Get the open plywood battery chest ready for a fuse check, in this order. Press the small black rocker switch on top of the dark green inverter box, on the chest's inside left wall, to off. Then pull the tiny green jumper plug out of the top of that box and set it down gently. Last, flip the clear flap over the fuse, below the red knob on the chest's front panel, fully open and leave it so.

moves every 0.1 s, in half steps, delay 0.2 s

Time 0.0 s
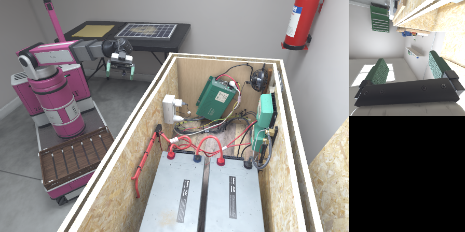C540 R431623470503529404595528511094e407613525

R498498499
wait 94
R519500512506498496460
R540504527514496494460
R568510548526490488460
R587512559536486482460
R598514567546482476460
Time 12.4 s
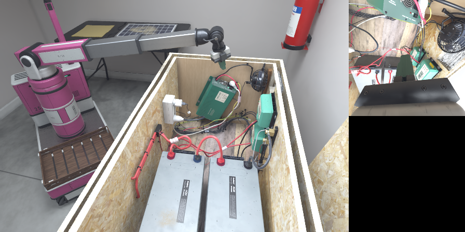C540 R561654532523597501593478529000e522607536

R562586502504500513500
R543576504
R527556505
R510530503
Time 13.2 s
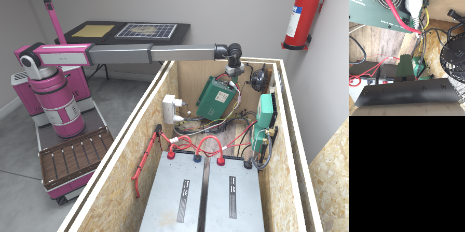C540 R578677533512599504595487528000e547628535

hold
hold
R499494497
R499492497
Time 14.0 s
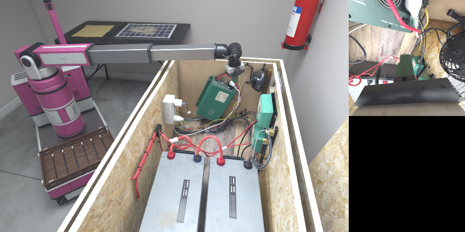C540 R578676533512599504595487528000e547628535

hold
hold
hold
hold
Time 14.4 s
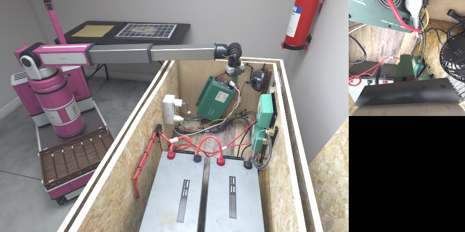C540 R578676533512599504595487528000e547628535

hold
hold
hold
hold
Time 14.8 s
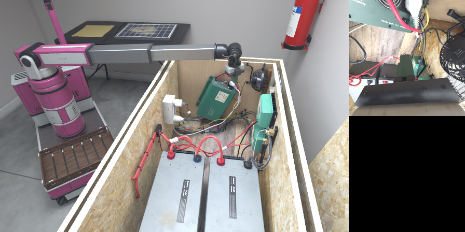C540 R578676533512599504595487528000e547628535

hold
hold
hold
hold
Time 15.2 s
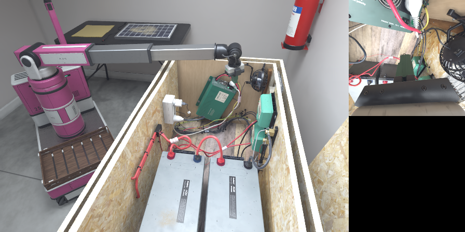C540 R578676533512599504595487528000e547628535

hold
hold
hold
hold
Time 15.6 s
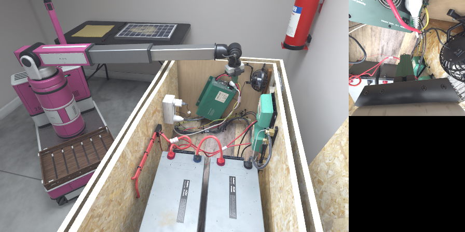C540 R578676533512599504595487528000e547628535

hold
hold
hold
hold
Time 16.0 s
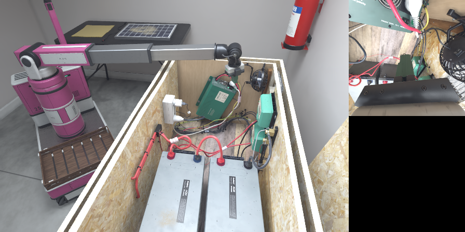C540 R578676533512599504595487528000e547628535

R501508507501498503500
R501520516500498504500
R503534529501500507500
R504544536503500508500
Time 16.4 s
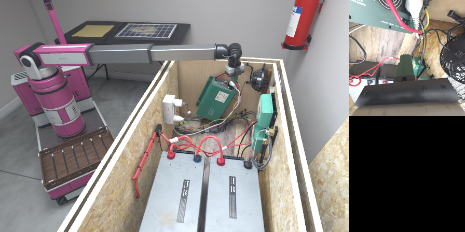C540 R578678534511599505595488529000e547628535

R507552539504498511500
R506552537502498510500
R503546533503500508500
R502540528502500505500
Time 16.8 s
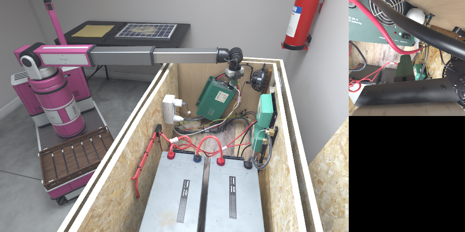C540 R579687541504600506595494529000e551636541

R500536518
R499530511
R497522505
R496520503
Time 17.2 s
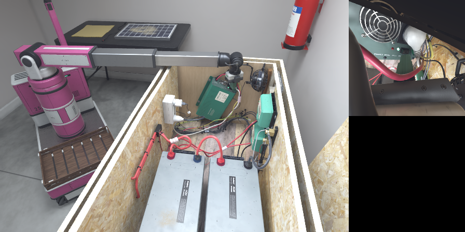C540 R579696546501600507596497529000e554645546

R496516498
R496518498
R499516497
hold
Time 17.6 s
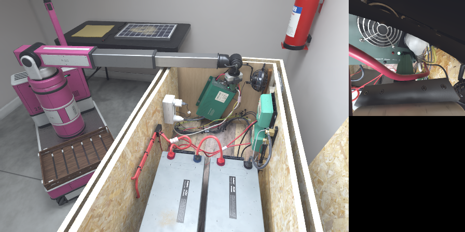C540 R579698547501600507596497529000e554647546

R501514498
hold
hold
R502508496
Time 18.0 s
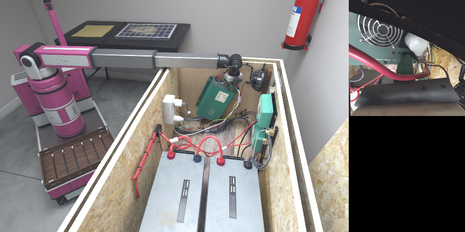C540 R579698547501600508596497529000e554648546

R503500495
R505488491496500496500
R505478489494500495500
R503474490
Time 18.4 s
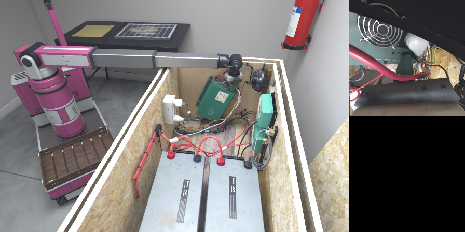C540 R579698547501600508596497529000e554648546

R501478494496500498500
R500484496
hold
hold
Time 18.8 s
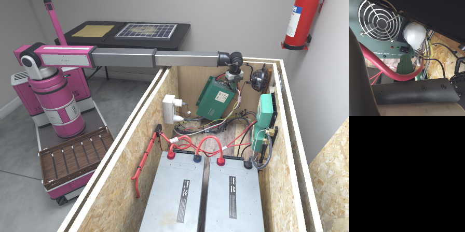C540 R580694546502600505595496530000e553644546

hold
R502490492500502500524
R506482483
R510472471497502501500
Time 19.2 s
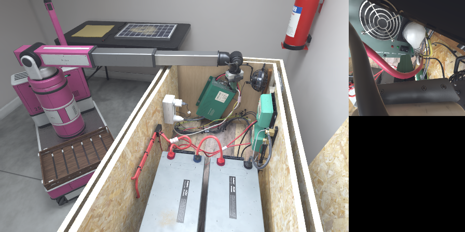C540 R580694546503600505595496530000e553644546

R514468469
R521472477498502499500
R528484489
R528498503
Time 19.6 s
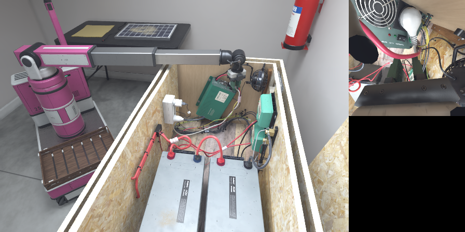C540 R582689540502600503596497528024e556640542

R522508509498500499500
R509520513499500497500
R499526515500500496500
R495528515500500496500
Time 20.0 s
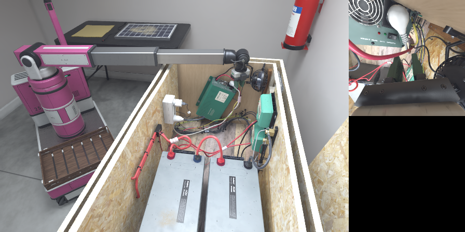C540 R587690541503600502596497528024e561639542

R495526515
R496522512499500497500
R497518510
R496512507
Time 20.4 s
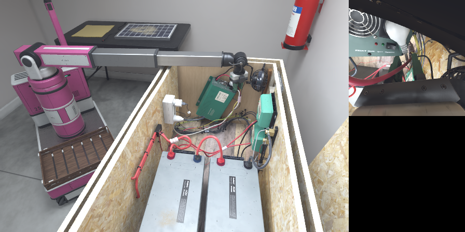C540 R587696544505600502596494528024e559645545

R497510505
hold
R499504502
hold
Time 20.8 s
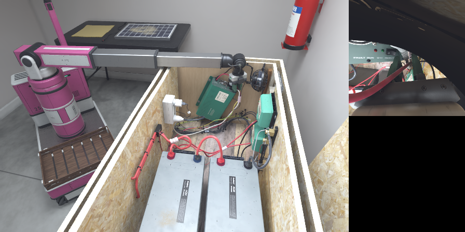C540 R586698546506600502596494528024e558648547

hold
R499504502500500500476
hold
hold
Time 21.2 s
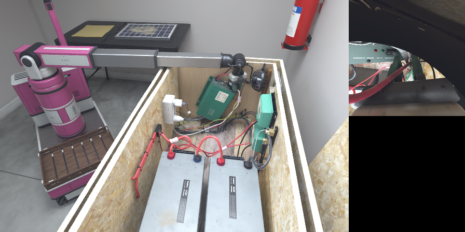C540 R586698546506600502596494528024e558648547

hold
hold
hold
hold
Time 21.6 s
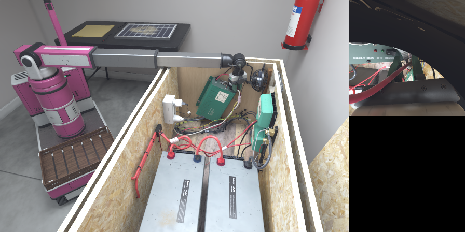C540 R586698546506600502596494528023e558648547

hold
hold
hold
R497498501
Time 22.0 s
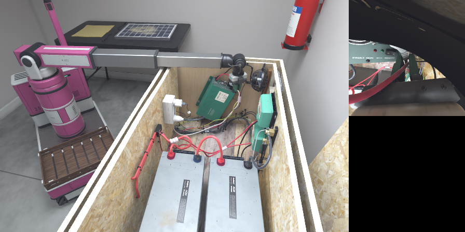C540 R586698546506600502596494529013e559648547

R499494502
R499490502
R499484502
R500478500
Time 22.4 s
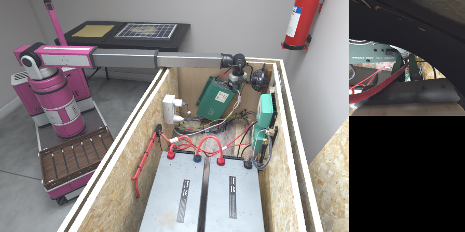C540 R586698546506600502596494529013e558648547

R502472501
R502470501
R502468501
R495470502
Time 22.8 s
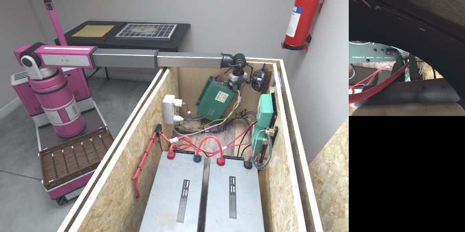C540 R587698545506600501595494529011e558647547

hold
hold
R492478503502502501510
R491482500502502501507
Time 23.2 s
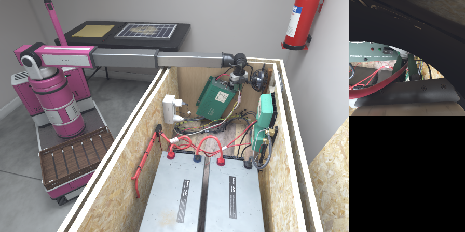C540 R588698545506600502596494528010e559646547

R493484496
R495482493499502502500
R500482487500504504500
R500472482500508504497
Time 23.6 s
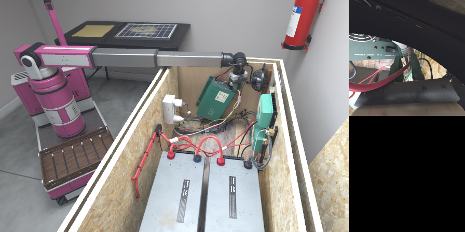C540 R587696545506600503596494528018e559646547

R497460479503512504500
R493458479501514503500
R483470480500512504500
R471484486500508504500
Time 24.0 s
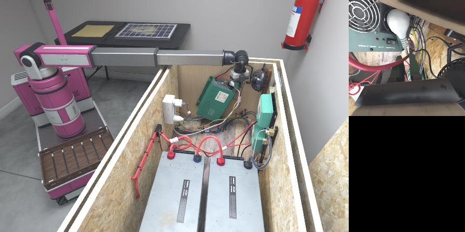C540 R587691542503600503597496522015e560642544

R467498490503504504500
R470512496503500504503
R481528502502500505500
R493538505502500505500
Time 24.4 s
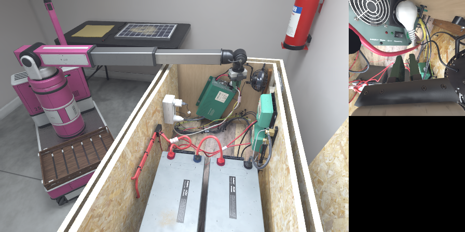C540 R582689539501600504599498517015e557638541

R499538506500500504500
R501532507
R502520505
R505516503
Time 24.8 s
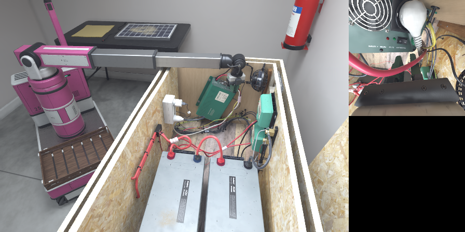C540 R580696540497600504598502517018e556645541

R510510503500500500500
R512508504
R515504505500506500500
R517502506500510500500
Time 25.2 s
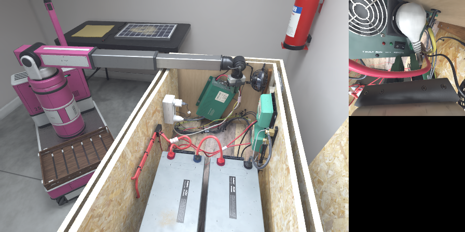C540 R581699541497600504598502518018e557648542

R518500509498516499500
R515498510498520499500
R512496511500526500500
R512492513500532500500
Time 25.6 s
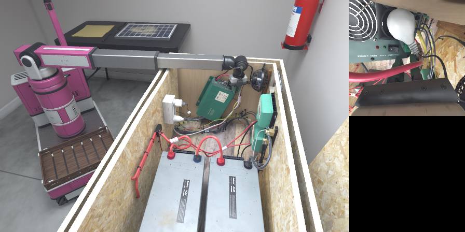C540 R584699542497600504599503510017e560649543

R509492513499538502500
R505494512498540499500
R505494512500534500500
R504494509501526498500
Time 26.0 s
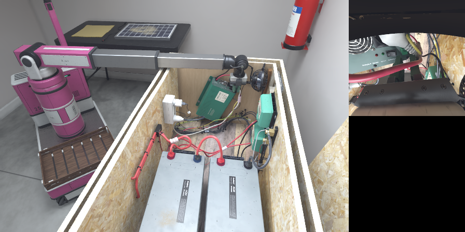C540 R584699544496600504599505488016e561648544

hold
hold
R509494505
hold
